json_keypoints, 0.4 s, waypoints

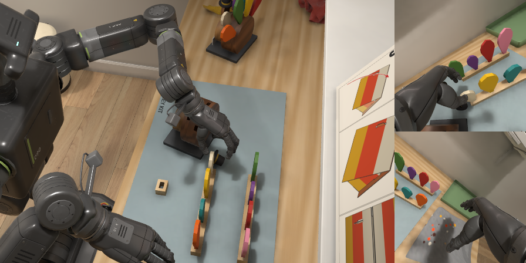R 464 -302 292, 0 0 -100, 100 0 0, 96, tips 15 -12 123, 21 106 124, 4 106 125, -13 107 122, -28 104 102. L 550 71 139, 3 -16 -99, -100 0 -3, 45, tips 16 -28 125, 21 -88 125, 4 -88 126, -10 -40 66, -21 -39 60. Base. Camera 634 -600 1073, -12 61 -78, 98 19 0
{"right": {"points": [464.5, -302.4, 412.4, 406.2, -302.3, 292.6, 522.2, -302.3, 292.2], "thumb": [15.0, -12.0, 123.1], "index": [21.1, 105.6, 124.2], "middle": [4.0, 106.3, 125.3], "ring": [-12.5, 106.7, 121.6], "little": [-28.1, 104.4, 102.2]}, "left": {"points": [546.1, 90.4, 257.6, 517.2, 71.1, 138.2, 582.3, 71.1, 140.2], "thumb": [16.0, -28.0, 124.8], "index": [21.4, -88.3, 125.3], "middle": [4.4, -88.1, 125.8], "ring": [-10.1, -39.8, 66.2], "little": [-21.4, -39.3, 59.6]}, "base": [0.0, 0.0, 0.000]}

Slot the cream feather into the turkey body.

{"right": {"points": [464.7, -302.0, 412.3, 406.4, -302.0, 292.5, 522.4, -301.9, 292.2]}, "left": {"points": [546.8, 92.1, 257.7, 517.8, 72.7, 138.3, 583.0, 72.7, 140.3], "thumb": [16.3, -28.3, 124.9], "index": [21.4, -88.3, 125.2], "middle": [4.5, -88.9, 125.9], "ring": [-10.2, -40.6, 65.4], "little": [-21.0, -39.4, 59.7]}, "base": [-0.1, 0.0, 0.000]}
